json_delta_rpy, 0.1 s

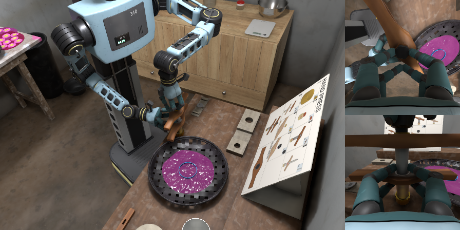R 411 -30 887, 88 48 0, 48 -88 0, 16, tips 18 -17 130, 19 15 129, -19 20 130, -19 -20 130. L 413 -47 983, 0 2 -100, 99 -12 0, 23, tips 19 19 129, 19 -20 131, -19 -4 126, -19 5 126. Base. Camera 1025 -522 1745, -55 42 -72, 67 74 -8

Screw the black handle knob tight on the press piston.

{"right": {"grip": 0.01}, "left": {"position": {"x": -1.1, "y": 0.9, "z": 0.0}, "rotation": {"roll": -0.1, "pitch": 0.0, "yaw": -4.0}, "grip": 0.07}}
